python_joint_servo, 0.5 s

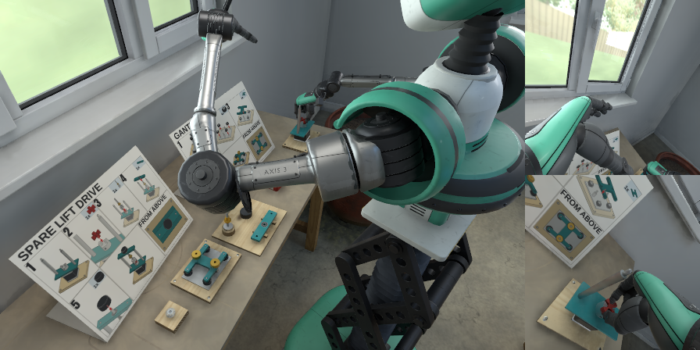R joints 41 48 -52 78 47 -43 8, 582 -303 108, 7 -12 -99, 95 31 3, 3, tips 15 34 124, 16 59 125, 7 45 65, -10 42 58, -21 41 52. L joints 66 47 -41 107 -108 53 -110, 545 65 549, 13 -83 -54, -99 -6 -15, 96, tips 15 12 123, 21 -106 124, 4 -106 125, -13 -107 122, -28 -104 102. Torso joints 395. Base. Camera -156 672 844, 54 -54 -65, -71 -71 0
right.servo_j([0.713, 0.833, -0.916, 1.361, 0.823, -0.743, 0.133])
right.gripper.move(0.003)
right.move_thumb(0.015, 0.034, 0.124)
right.move_index(0.016, 0.059, 0.125)
right.move_middle(0.007, 0.045, 0.065)
right.move_ring(-0.010, 0.042, 0.058)
right.move_little(-0.021, 0.041, 0.052)
left.servo_j([1.147, 0.822, -0.712, 1.866, -1.892, 0.930, -1.920])
left.gripper.move(0.096)
left.move_thumb(0.015, 0.012, 0.123)
left.move_index(0.021, -0.106, 0.124)
left.move_middle(0.004, -0.106, 0.125)
left.move_ring(-0.013, -0.107, 0.122)
left.move_little(-0.028, -0.104, 0.102)
torso.move(0.395)
base.move(0.000, 0.000, 0.000)

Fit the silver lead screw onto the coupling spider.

right.servo_j([0.713, 0.833, -0.917, 1.359, 0.828, -0.741, 0.125])
right.gripper.move(0.029)
right.move_thumb(0.015, 0.017, 0.124)
right.move_index(0.015, 0.077, 0.125)
right.move_middle(0.006, 0.044, 0.073)
right.move_ring(-0.010, 0.040, 0.066)
right.move_little(-0.021, 0.039, 0.059)
